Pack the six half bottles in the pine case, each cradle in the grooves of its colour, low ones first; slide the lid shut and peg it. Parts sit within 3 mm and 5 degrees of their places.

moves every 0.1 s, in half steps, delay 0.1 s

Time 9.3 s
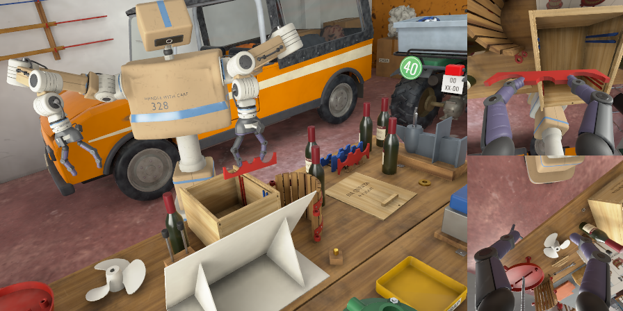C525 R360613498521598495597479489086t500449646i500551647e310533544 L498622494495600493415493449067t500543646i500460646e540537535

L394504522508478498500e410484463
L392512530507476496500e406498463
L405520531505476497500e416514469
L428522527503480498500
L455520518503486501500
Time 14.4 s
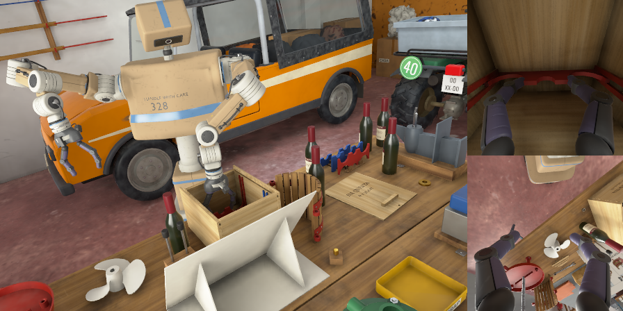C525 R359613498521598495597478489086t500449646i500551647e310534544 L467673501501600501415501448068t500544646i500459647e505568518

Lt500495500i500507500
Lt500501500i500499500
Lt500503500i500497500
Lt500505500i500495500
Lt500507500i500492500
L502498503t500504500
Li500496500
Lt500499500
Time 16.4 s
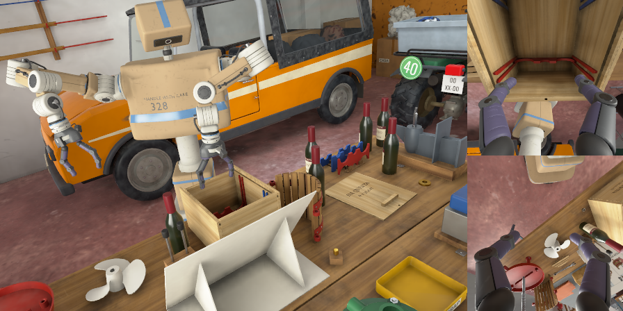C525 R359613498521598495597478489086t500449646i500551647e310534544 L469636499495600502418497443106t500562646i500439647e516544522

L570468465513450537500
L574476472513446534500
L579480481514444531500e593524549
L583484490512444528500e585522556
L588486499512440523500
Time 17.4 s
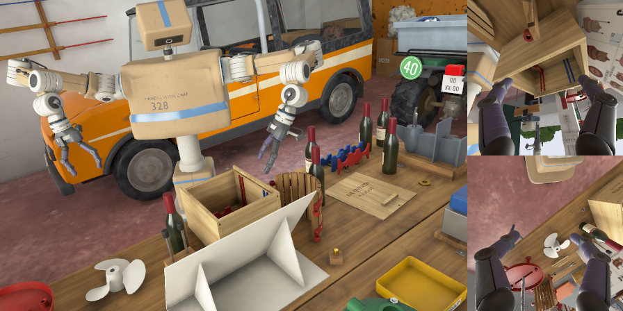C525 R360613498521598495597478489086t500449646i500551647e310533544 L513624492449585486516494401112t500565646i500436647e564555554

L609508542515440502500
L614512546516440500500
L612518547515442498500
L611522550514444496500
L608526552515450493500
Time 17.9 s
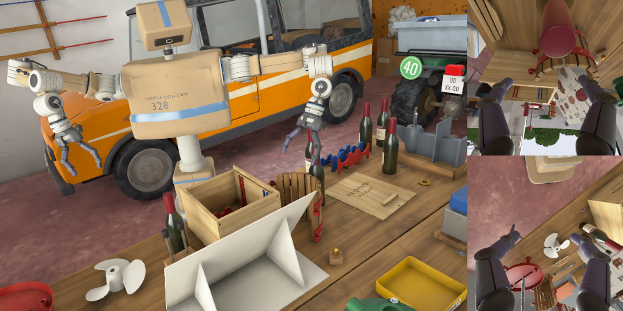C525 R360613498521598495597479489086t500449646i500551647e310533543 L543628503459587471567507426112t500565646i500436647e573561577

L605530551514454492500
L604534549514454492500
L606538553513456490500
L603540551511460491500
L603542551511462491500
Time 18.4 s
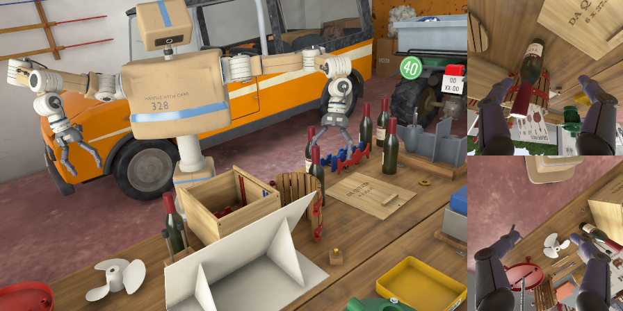C525 R360613498521598495597479489086t500449646i500551647e310533543 L573638516478592468593510464112t500565646i500436647e574565590

L597544549510466489500
L587544544507470489500
L569536533507478491500
L547522523503486493500
L523510512501492495500
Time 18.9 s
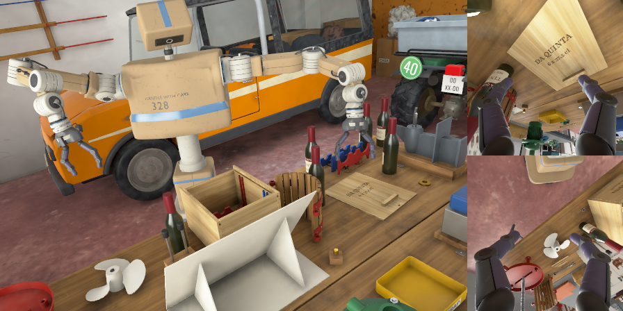C525 R360613498521598495597479489086t500449646i500551647e310533543 L599650529493596472600505494112t500565646i500436647e574566591

hold
L498496501
hold
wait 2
L496496500
L493496500
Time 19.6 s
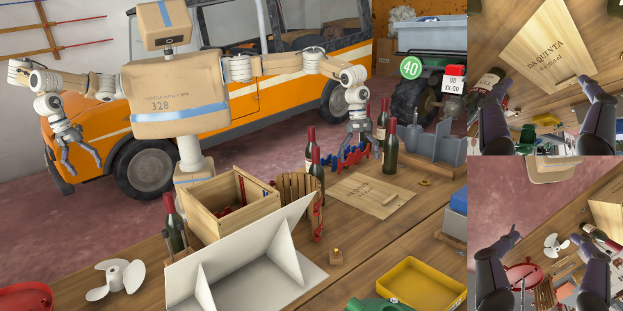C525 R360613498521598495597479489086t500449646i500551647e310533543 L602652530496596473600503497112t500565646i500436647e574566591

hold
hold
hold
B502498505
B507493516
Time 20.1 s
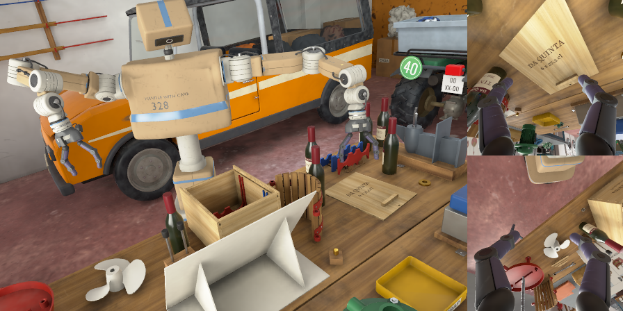C525 R360613498521598495597479489086t500449646i500551647e310533543 L601652530496596472600503497112t500565646i500436647e574566591

B514487530
L495494499500500500500 B520482543
B525478555
B529475564
L499498503 B532472570
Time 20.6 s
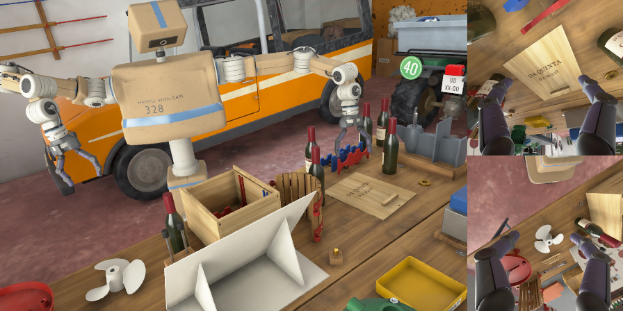C525 R367613478522598498598479504086t500449646i500551647e311534519 L601651546500596472599503513112t500565646i500436647e566566601

B534471572
B534472572
B531474567
B528476561
B523480551
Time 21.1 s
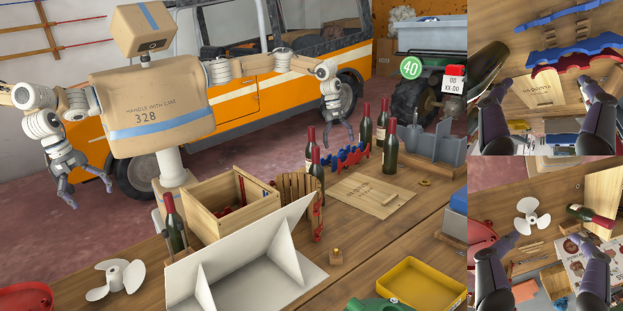C525 R387613445521598504593479529086t500449646i500551647e322533471 L594652573508596473592503538112t500565646i500436647e546566617

B517484539
B511489526
B505495511
hold
hold
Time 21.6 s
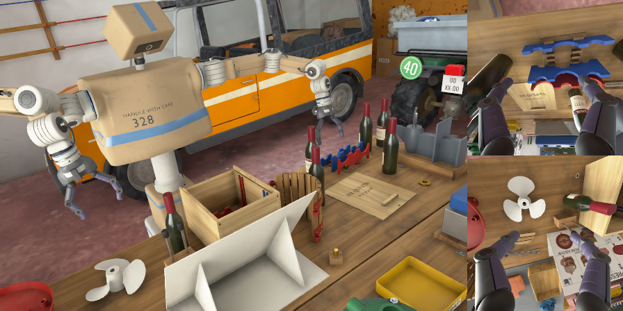C525 R396613435521598506590479539086t500449646i500551647e331533449 L589651583511596474588503548112t500565646i500436647e535566624

hold
hold
hold
hold
hold
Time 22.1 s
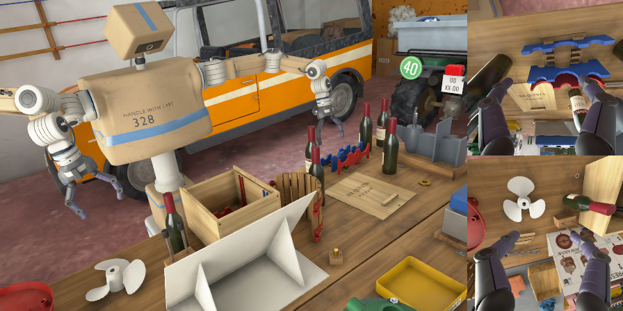C525 R396613435521598506590479539086t500449646i500551647e331533449 L590652583510596474588503548112t500565646i500436647e535566623

L513512525502494499500
L528526546505486497500
L530530547505486497500
L525528541502488496500
L513514525
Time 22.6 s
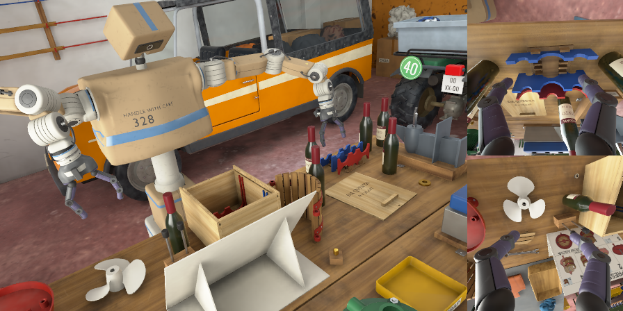C525 R396613435521598506590479539086t500449646i500551647e331533449 L595658592513597478584501555112t500565646i500436647e537567621

hold
L498496501502500499500
hold
hold
hold
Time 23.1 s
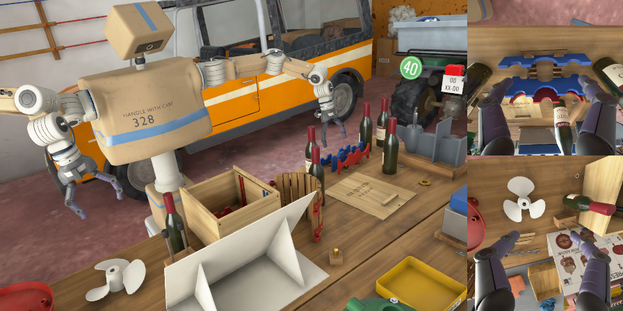C525 R396613435521598506590479539086t500449646i500551647e331533449 L597659594515597479583500556112t500565646i500436647e537567620

hold
hold
L497496502
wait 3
L496514498
L496532498497500499500
L496538498
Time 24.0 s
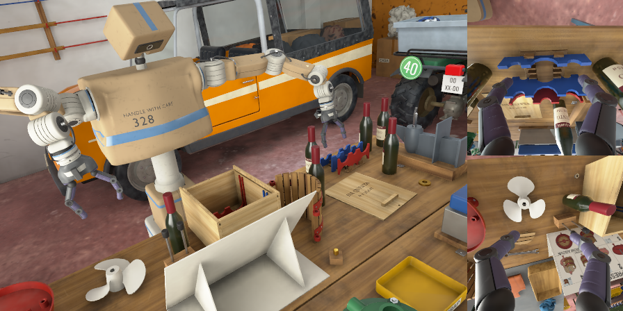C525 R396613435521598506590479539086t500449646i500551647e331533449 L597661594515597479583500556112t500565646i500436647e537567620

L496534498
L497526499499500498500
L498520501
L497518499
L497516499
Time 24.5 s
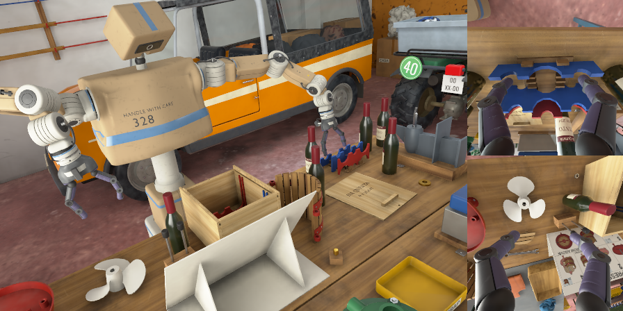C525 R396613435521598506590479539086t500449646i500551647e331533449 L597670594515596478583500556112t500565646i500436647e539570616

L497508502
hold
hold
Lt500492500i500505500
hold
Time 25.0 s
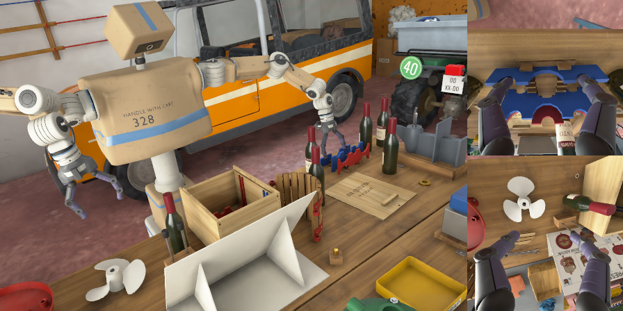C525 R396613435521598506590479539086t500449646i500551647e331533449 L596673593515596477583500556112t500564646i500436647e539571615

Lt500494500
Li500505500
Lt500500501i500506501
Lt500497501i500509501
Lt500494501i500509501
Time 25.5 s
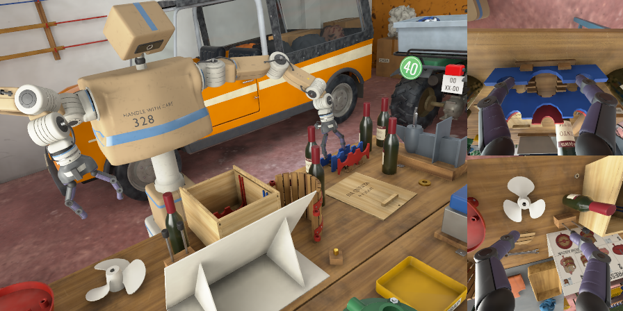C525 R396613435521598506590479539086t500449646i500551647e331533449 L596673593515596477583500556101t500559646i500442647e539571615

hold
Lt500493501i500508501
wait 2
L498478501i500509501
L498458501
L498442501t500494500i500510500
L498428497t500493500i500511500
